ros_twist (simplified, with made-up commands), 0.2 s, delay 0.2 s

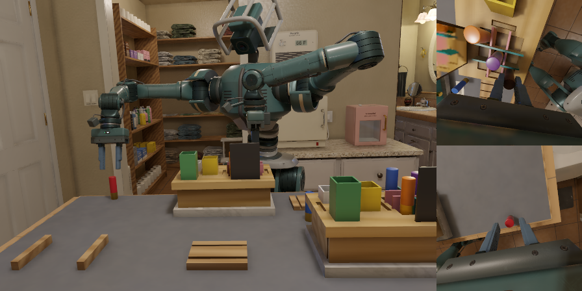R 518 -306 122, 24 11 -97, 41 -91 0, 41. L 348 132 167, 0 0 -100, -91 -42 0, 21. Base. Camera 1238 494 365, -86 -47 -18, -47 88 -4

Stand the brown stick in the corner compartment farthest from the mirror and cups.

right_twist: {linear: {x: 0.000, y: 0.000, z: 0.000}, angular: {x: 0.00, y: 0.00, z: 0.00}}
right_gripper: {position: 0.041}
left_twist: {linear: {x: 0.000, y: 0.000, z: 0.000}, angular: {x: 0.00, y: 0.00, z: 0.00}}
left_gripper: {position: 0.031}
cmd_vel: {linear: {x: 0.000, y: 0.000}, angular: {z: 0.00}}
